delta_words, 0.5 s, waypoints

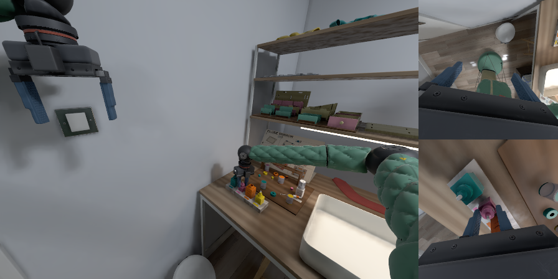R 200 548 688, 0 100 0, 96 0 27, 34. L -268 55 285, 0 100 0, 96 0 27, 110. Base. Camera 617, 0 35 94, 100 0 0

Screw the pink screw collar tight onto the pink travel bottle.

R up 1 ccw 61 L left 1 up 1 tipaway 0 B500500500
